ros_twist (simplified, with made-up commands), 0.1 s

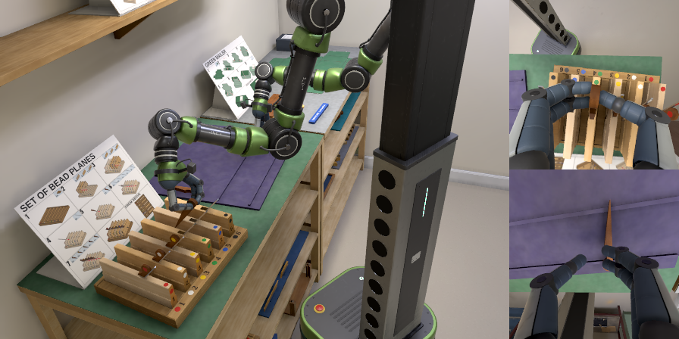R 482 137 103, -1 5 -100, 53 -85 -5, 22, tips 0 -20 146, 12 19 147, -12 19 147. L 114 641 225, -35 -24 -90, -45 89 -7, 5, tips 0 12 128, 12 -10 130, -12 -10 130. Base. Camera -782 1038 972, 69 -47 -55, -60 -80 -8

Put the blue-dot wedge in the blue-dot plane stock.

right_twist: {linear: {x: 0.018, y: -0.042, z: -0.090}, angular: {x: -0.13, y: -0.02, z: 0.07}}
right_gripper: {position: 0.022}
right_thumb: {thumb_x: 0.000, thumb_y: 0.000, thumb_z: 0.000}
right_index: {index_x: 0.000, index_y: 0.000, index_z: 0.000}
right_middle: {middle_x: 0.000, middle_y: 0.000, middle_z: 0.000}
left_twist: {linear: {x: 0.000, y: 0.000, z: 0.000}, angular: {x: 0.00, y: 0.00, z: 0.00}}
left_gripper: {position: 0.000}
left_thumb: {thumb_x: 0.000, thumb_y: 0.000, thumb_z: 0.000}
left_index: {index_x: 0.000, index_y: 0.000, index_z: 0.000}
left_middle: {middle_x: 0.000, middle_y: 0.000, middle_z: 0.000}
cmd_vel: {linear: {x: 0.000, y: 0.000}, angular: {z: 0.00}}
